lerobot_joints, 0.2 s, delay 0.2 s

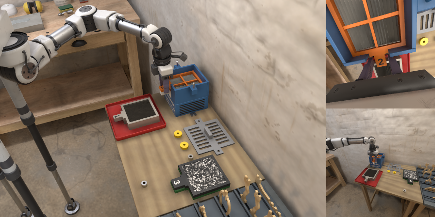R joints -53 96 90 100 -96 -89 -57, 757 31 117, 0 0 -100, 19 -98 0, 41. Torso joints 687. Base. Camera 653 -978 865, 7 76 -65, 99 -14 -6
{"j1.pos": -53.3, "j2.pos": 96.1, "j3.pos": 90.4, "j4.pos": 99.7, "j5.pos": -95.7, "j6.pos": -88.6, "j7.pos": -57.2, "grip.pos": 37, "t1.pos": 687.3, "forward.pos": 0.0, "left.pos": 0.0, "turn_left.pos": 0.0}

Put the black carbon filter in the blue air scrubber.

{"j1.pos": -53.4, "j2.pos": 96.9, "j3.pos": 89.1, "j4.pos": 99.6, "j5.pos": -96.7, "j6.pos": -89.7, "j7.pos": -57.1, "grip.pos": 37, "t1.pos": 687.3, "forward.pos": 0.0, "left.pos": 0.0, "turn_left.pos": 0.0}
